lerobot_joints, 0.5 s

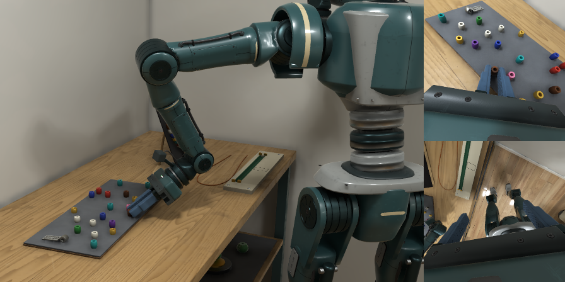R joints 97 4 -73 110 103 -103 108, 284 49 361, 0 0 -100, 0 -100 0, 110. L joints -24 85 -49 114 12 -85 -14, 112 580 24, -9 81 -58, 99 10 -2, 15. Torso joints 495. Base. Camera -1216 732 601, 93 -24 -28, -24 -97 4
{"right_j1.pos": 97.1, "right_j2.pos": 4.3, "right_j3.pos": -73.3, "right_j4.pos": 110.1, "right_j5.pos": 102.9, "right_j6.pos": -103.5, "right_j7.pos": 108.5, "right_grip.pos": 100, "left_j1.pos": -23.6, "left_j2.pos": 84.8, "left_j3.pos": -49.4, "left_j4.pos": 114.2, "left_j5.pos": 12.1, "left_j6.pos": -85.3, "left_j7.pos": -14.3, "left_grip.pos": 13, "t1.pos": 495.3, "forward.pos": 0.0, "left.pos": 0.0, "turn_left.pos": 0.0}

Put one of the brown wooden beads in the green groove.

{"right_j1.pos": 97.1, "right_j2.pos": 4.2, "right_j3.pos": -73.3, "right_j4.pos": 110.1, "right_j5.pos": 102.9, "right_j6.pos": -103.5, "right_j7.pos": 108.5, "right_grip.pos": 100, "left_j1.pos": -17.4, "left_j2.pos": 97.5, "left_j3.pos": -44.4, "left_j4.pos": 130.7, "left_j5.pos": 31.8, "left_j6.pos": -75.1, "left_j7.pos": -3.6, "left_grip.pos": 11, "t1.pos": 495.2, "forward.pos": -0.1, "left.pos": 0.0, "turn_left.pos": 0.0}
